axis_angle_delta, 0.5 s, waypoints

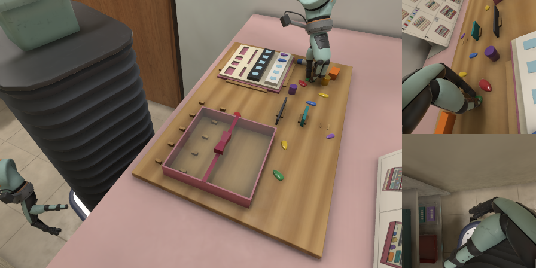R 135 -236 552, 67 57 -47, -5 -60 -80, 81, tips 13 -10 103, 18 89 104, 3 90 105. L 475 466 829, -4 3 -100, -83 55 5, 0, tips 12 -31 104, 13 -48 105, 5 -37 62. Base. Camera 661 -176 1255, -47 48 -74, 74 68 -2

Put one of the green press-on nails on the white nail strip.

right position: 0.0 0.0 0.0; rotation: 0.65 0.76 -0.03 0.1; thumb: 0.0 0.0 0.0; index: 0.0 0.0 0.0; middle: 0.0 0.0 0.0
left position: -0.6 0.8 -0.2; rotation: 0.00 0.00 1.00 15.7; thumb: 0.1 -0.9 -0.3; index: 0.2 0.9 -0.3; middle: 0.0 0.0 -0.2
base: 0.0 0.0 0.0
